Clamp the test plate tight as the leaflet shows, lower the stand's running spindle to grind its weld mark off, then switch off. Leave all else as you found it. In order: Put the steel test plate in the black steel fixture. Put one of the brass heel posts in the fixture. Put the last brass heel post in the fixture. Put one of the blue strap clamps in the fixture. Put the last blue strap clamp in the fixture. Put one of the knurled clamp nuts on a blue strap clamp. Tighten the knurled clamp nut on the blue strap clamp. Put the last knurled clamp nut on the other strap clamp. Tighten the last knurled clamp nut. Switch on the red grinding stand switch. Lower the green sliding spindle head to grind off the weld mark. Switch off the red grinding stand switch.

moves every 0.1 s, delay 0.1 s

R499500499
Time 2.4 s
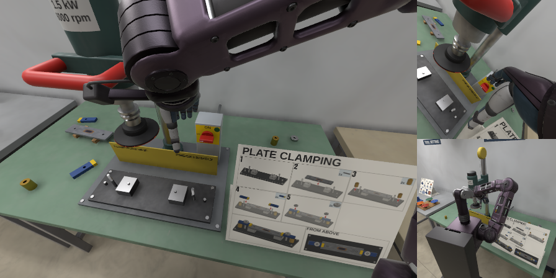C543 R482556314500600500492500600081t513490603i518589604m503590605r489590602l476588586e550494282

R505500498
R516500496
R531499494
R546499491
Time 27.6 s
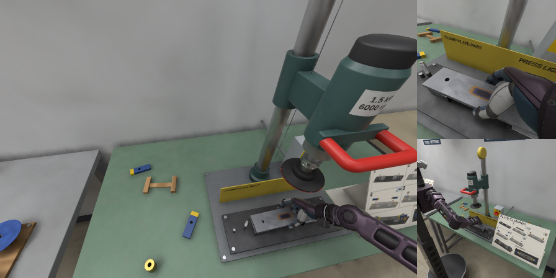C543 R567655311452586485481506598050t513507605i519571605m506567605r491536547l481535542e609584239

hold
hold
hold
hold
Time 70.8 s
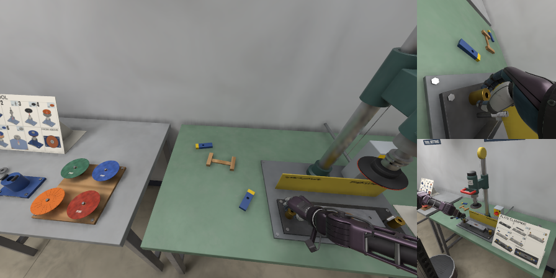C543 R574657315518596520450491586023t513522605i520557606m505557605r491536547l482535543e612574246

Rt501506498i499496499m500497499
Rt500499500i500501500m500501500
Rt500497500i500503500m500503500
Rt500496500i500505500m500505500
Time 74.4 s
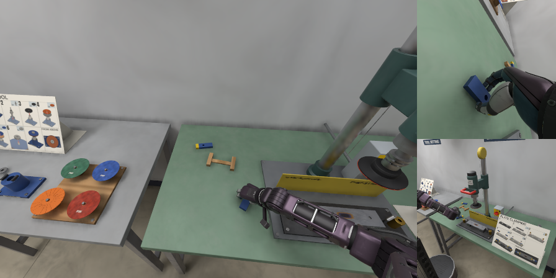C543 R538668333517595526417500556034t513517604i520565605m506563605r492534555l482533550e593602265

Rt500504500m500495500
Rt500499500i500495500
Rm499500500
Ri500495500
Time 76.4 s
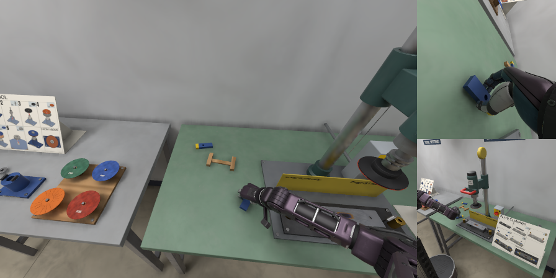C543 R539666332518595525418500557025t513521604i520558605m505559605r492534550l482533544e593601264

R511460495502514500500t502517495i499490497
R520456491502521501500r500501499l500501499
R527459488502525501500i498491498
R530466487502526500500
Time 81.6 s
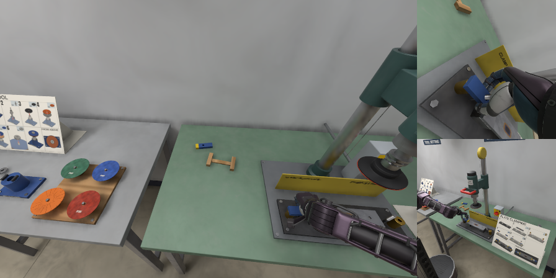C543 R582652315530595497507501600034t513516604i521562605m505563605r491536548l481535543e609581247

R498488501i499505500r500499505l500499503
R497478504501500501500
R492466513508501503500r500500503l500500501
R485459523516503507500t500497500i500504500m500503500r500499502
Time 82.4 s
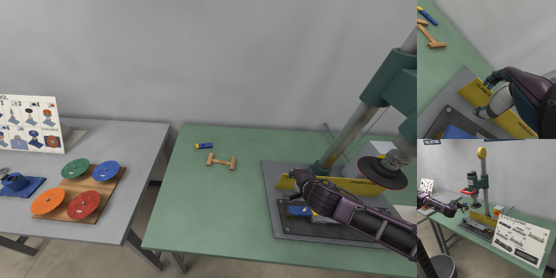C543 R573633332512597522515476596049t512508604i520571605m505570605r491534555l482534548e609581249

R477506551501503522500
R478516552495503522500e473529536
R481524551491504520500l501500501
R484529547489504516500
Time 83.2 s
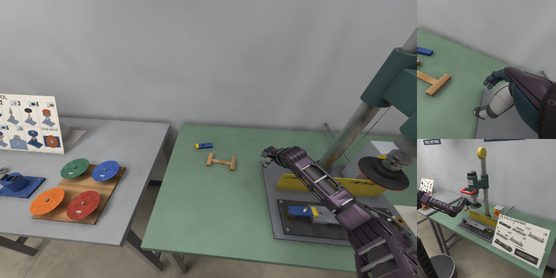C543 R558646367471595513530496595050t512508604i520571605m505570605r492534556l482533550e587601274

R500501499
hold
B500500501
B502497507
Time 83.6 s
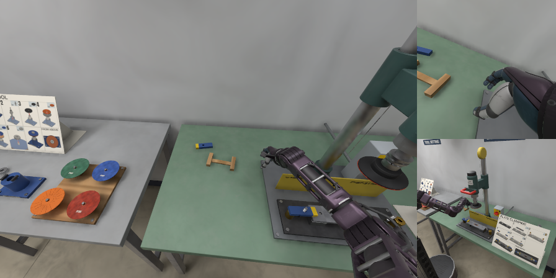C543 R558647367472595513530496595050t512508604i520571605m505570605r492534556l482533551e586602275

B504491519
B508483533
B511477545
B514472556
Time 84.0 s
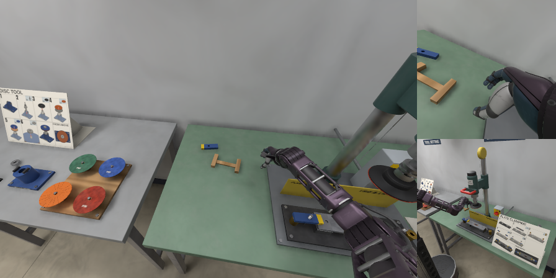C543 R559646368472595513530495595050t512508604i520571605m505570605r492534556l482533551e587602274

B516469564
B518466571
B518465575
B519464576
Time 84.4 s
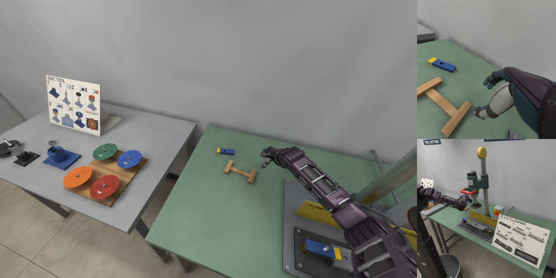C543 R558647367472595513530496595050t512508604i520571605m505570605r492534556l482533551e586602272

B519465573
B517467569
B515471561
B513475553
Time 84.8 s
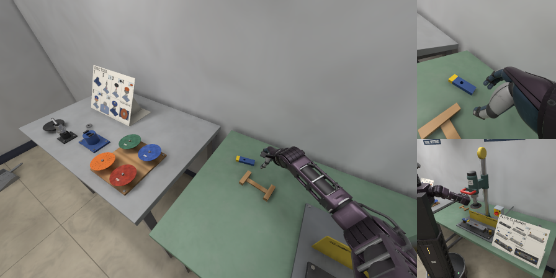C543 R558647367472595513530496595050t512508604i520571605m505570605r492534556l482533551e585602272

B510480541
B506486529
B503493514
hold
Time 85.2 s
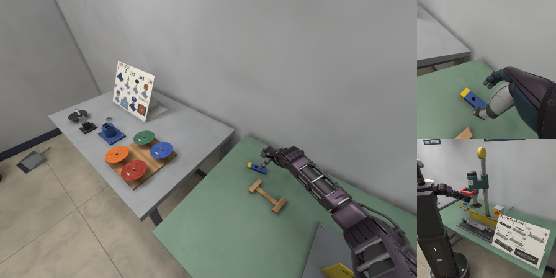C543 R558647367472595513530496595050t512508604i520571605m505570605r492534556l482533551e585602274

hold
hold
hold
R500499500
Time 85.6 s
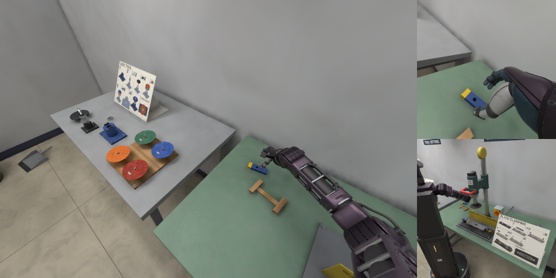C543 R558647367472595513530496595050t512508604i520571605m505570605r492534556l482533551e586602275

R500491500500501500500
R500482501501503500500
R502479508503508500500
R504485514503512501500
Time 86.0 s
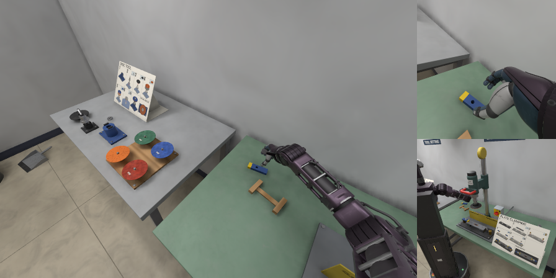C543 R559642368472595515533495594050t512508604i520571605m505570605r492534556l482533551e587601275

R503507515500511501500
R501530510497508501500
R499536504496505501500
R499530500496502501500
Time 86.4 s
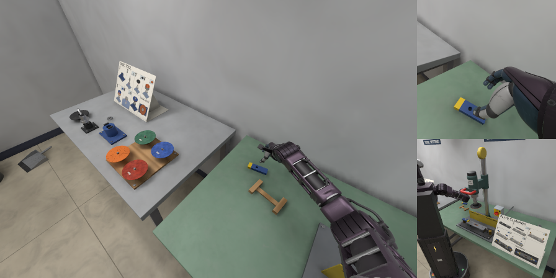C543 R560648373473595518546497589050t512508604i520571605m505570605r492534556l482533551e581604279

R499522498
R499515498499500500500
R498507499
R499503499
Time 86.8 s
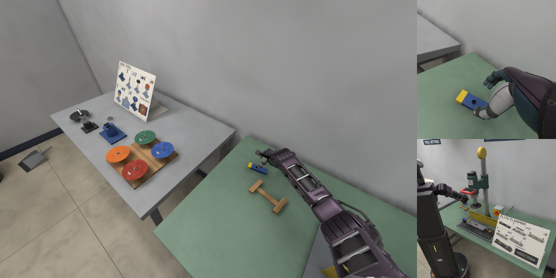C543 R560657373472595515547500588050t512508604i520571605m505570605r492534556l482533551e577606280

hold
hold
hold
hold
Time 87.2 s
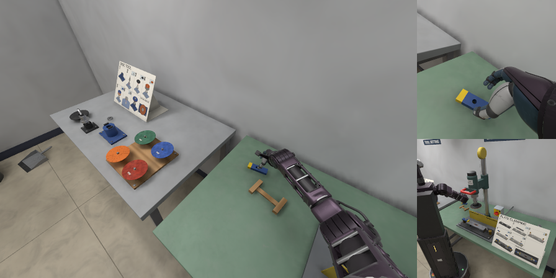C543 R560657373472595515547500588050t512508604i520571605m505570605r492534556l482533551e577607280

hold
hold
hold
R496507499t500504500i500498500m500498500l500500499
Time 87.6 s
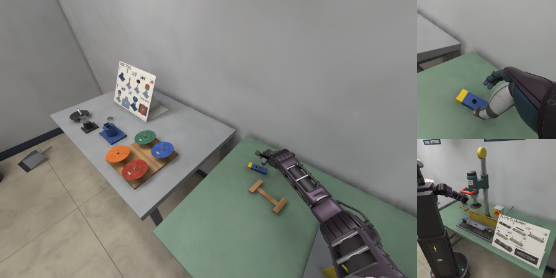C543 R560657373472595515547500588050t512508604i520571605m505570605r492534556l482533551e577607280

R494516499500499499500t501509499i500495500m500496499r500500498l500500498
R495521499t500503500i500498500m500499500r500500499l500500499
R498521500t500507499i500496500m500496499
R499516499t500501500i500499500m500499500r500500501l500500501
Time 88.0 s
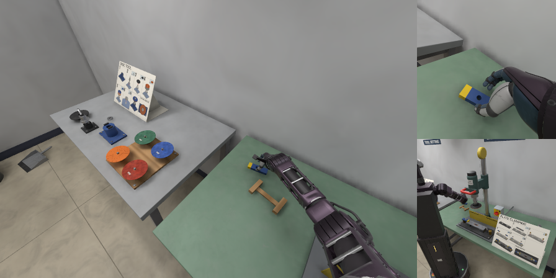C543 R559664373473595514546500589042t513514604i520568605m505568605r492534554l482533549e574608281

R499510499t500508499i500495500m500496499r500501500l501500500
R499504499t500500501i500499500m500500501r500500501l501500501
Rt500507499i500496500m500496500r500500499l500500499
Rt500499500i500499500m500500501r500500501l500500501
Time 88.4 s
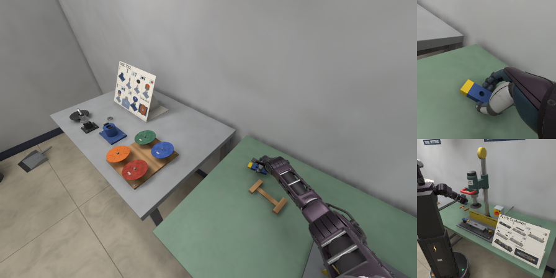C543 R559668373473595514546500589034t513518604i520564605m505565605r492534555l482533550e571609281

Rt500503500i500496500m500495500
Rt500497501i500496500m500496500l500500501
Ri500496500m500495500
Ri500501500m500495500
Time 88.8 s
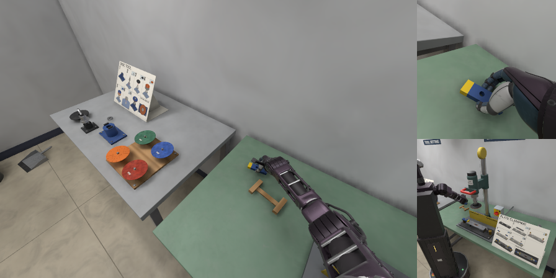C543 R559668373473595514546500589029t513519604i520561605m505561605r492534556l482533550e571609281

Rt500504500i500499500m500499500r500500499l500500499
Rt501512497i499496499m500497498r500500498l501500498
Rt501518495i499492498m500494497r500500497
Rm500493497l501500498
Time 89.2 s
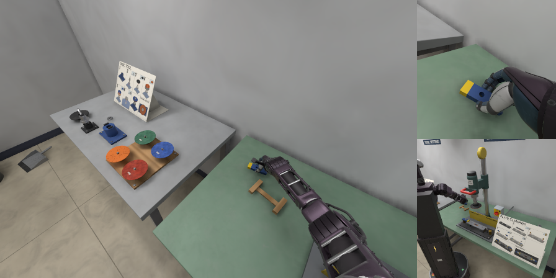C543 R559668373473595514546500589026t513520604i520559605m505559605r492534554l482533549e571609281

Rt501516496i499491499m499491498r500500498l501500498
Rr500500498
Rr500500498l500500498
Ri500492498r500500498l500500498
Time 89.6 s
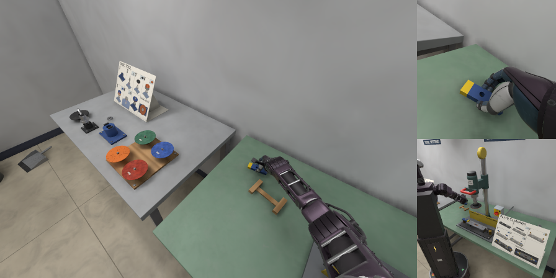C543 R559668373473595515546500589025t513521604i519559605m505559605r492534552l483533547e571609281

hold
Rm500492497r500500498l500500498
R499496499
R498491498
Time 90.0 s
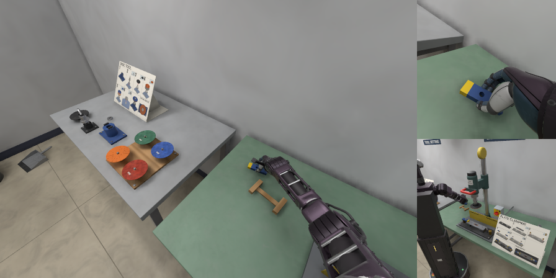C543 R559668373473595514546500589025t513521604i520558605m505559605r492533550l482533545e571609281

R496481494r500501498l500501499
R492473487e518496489
R483470473503497500500
R474474460505493500500
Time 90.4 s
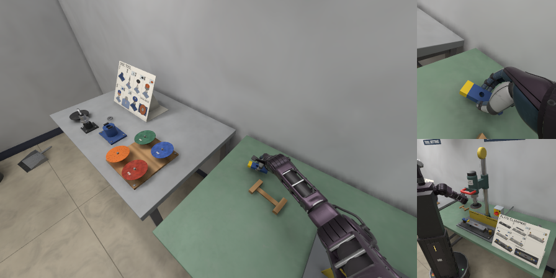C543 R556660370473595515546499589025t512521604i520558605m505559605r492534548l482534544e575609278

R469483451505492500500
R468491448505492501500r499501499l500501499
R469495446504494501500
R472497444503497501500
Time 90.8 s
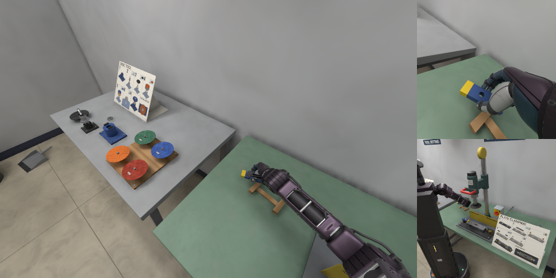C543 R544654350471594519537492593025t512521604i520558605m505558605r492535547l482534543e584611264

R476497443501500501500
R478498441500503500500e502507463
R479500441498508500500e495510464
R477502442496511501500e485515465
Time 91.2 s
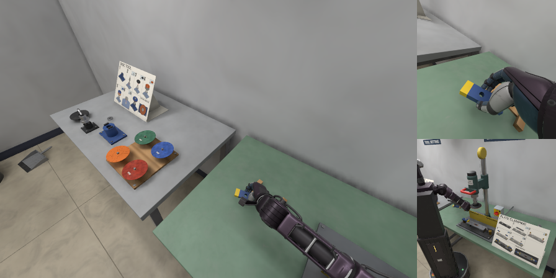C543 R535653327471593521539491592025t512521604i520558605m505558605r491535547l482535543e586615248

R474505445494514501500e472522463
R471508449493515501500e448529448
R468511450493514501500e427527433
R468513450494513501500e422515429
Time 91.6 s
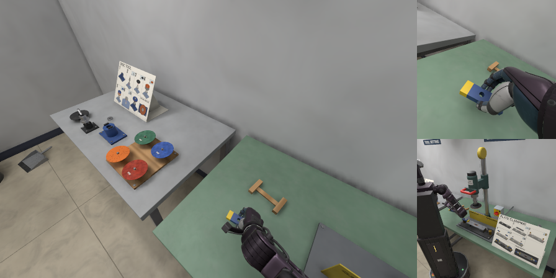C543 R524656304473594519556499583025t512521604i520558605m505559605r491535547l482535543e573624231

R473512458496509500500e445501445
R479508469e473495466
R489505484e491496484
hold
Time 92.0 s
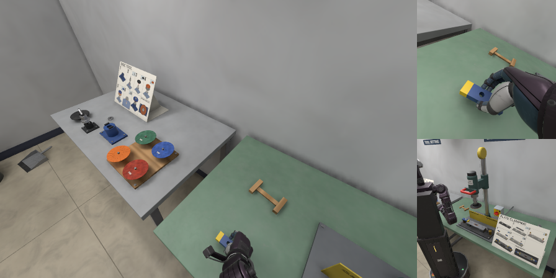C543 R515660289475595518564503577025t512521604i520558605m505558605r491535547l482535543e551626209

R498500500
hold
Rt503517496i498492498r500501500
R499496500e501496500
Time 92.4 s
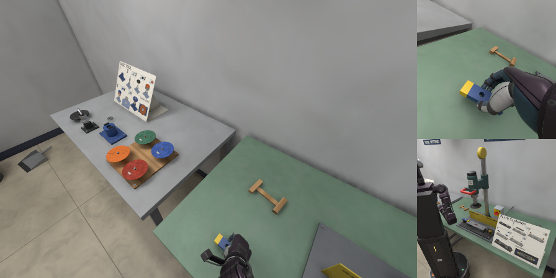C543 R514660288475595518564503577025t512521604i520558605m505558605r491535547l482535543e550626207

R500490500e501490500
R500482501e500483500
R499476500e499479500
R498471500e499478500
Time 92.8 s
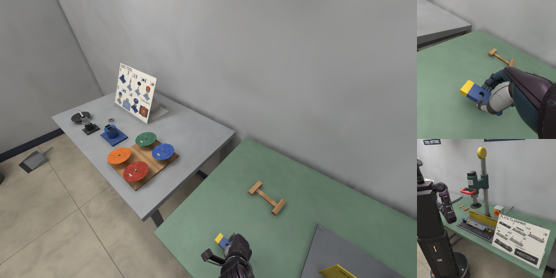C543 R514660288475595517564503577025t513521605i519559605m505558605r491536547l482535543e550627207

R499474500e499478500
R499477501e500478500
R499478501e500478500
R499477501t501516495i500492498m500493498e500478500
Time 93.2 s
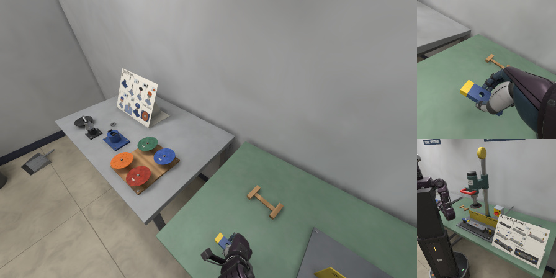C543 R514659288475595517564503577025t513521605i519559605m505558605r491536547l482535543e550627208

R499477500e500478499
R499479500e500478499
R499479500e500478500
R499480500e501478500
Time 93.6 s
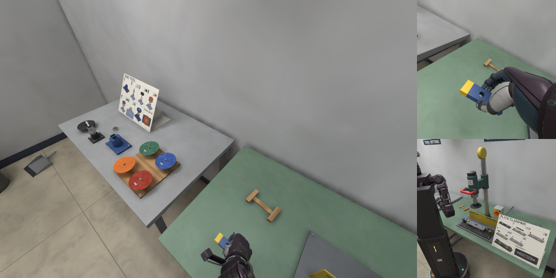C543 R514659288475595518564503577025t513521604i519559605m505559605r491536547l482535543e550627207

R499484500e502478500
R499491500e501487500
hold
hold
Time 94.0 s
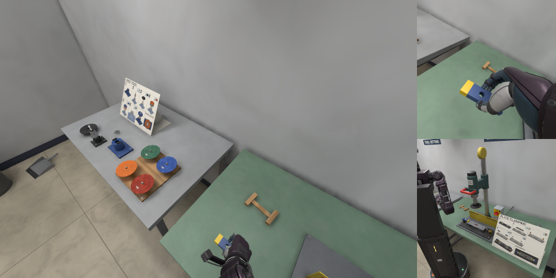C543 R514661288475595517564503577025t513521604i520559605m505559605r491536547l482535543e550626207

hold
hold
B500500499
B498497493
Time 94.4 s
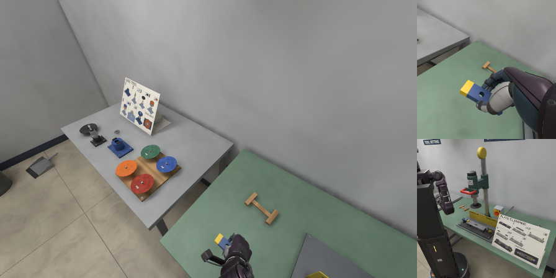C543 R514660288475595517564503577025t513521604i520559605m505559605r491536547l482535543e550626207

B494493483
R500499500 B490490472
B486486462
B483482453
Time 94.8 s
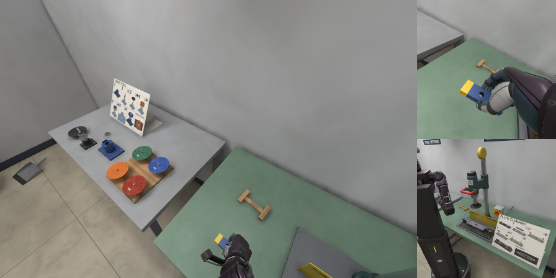C543 R514660288475595517564503577025t513521604i520559605m505559605r491536547l482535543e550626208

B480479444
B477477437
B474475431
B472473426
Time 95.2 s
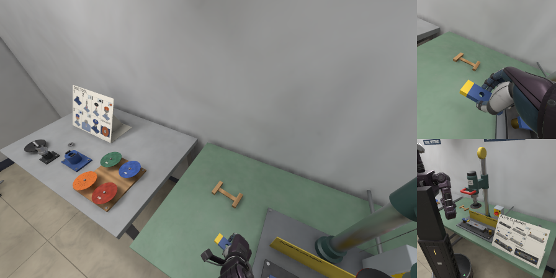C543 R514660288475595517564503577025t513521604i520559605m505559605r491536547l482535543e549626209

B471472422
B471471420
B470471419
B470472420
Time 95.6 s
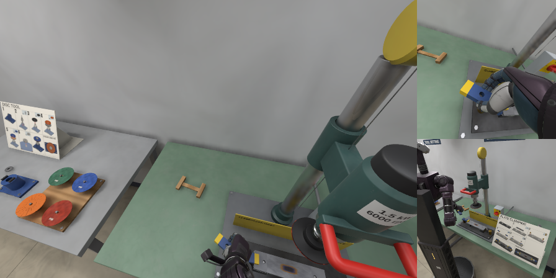C543 R514660288475595517564503577025t513521604i520559605m505559605r491536547l482535543e548626210

Rt500516495 B472473424
B474474428
B475476432
B478478439
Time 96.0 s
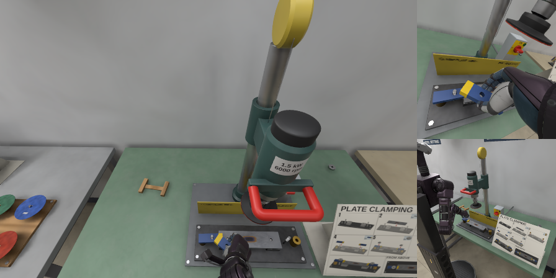C543 R514660288475595518564503577025t511521604i520559605m505559605r491536547l482535543e548626210

B481480447
B484484456
Rt503516496m500492497 B487487465
B492491476
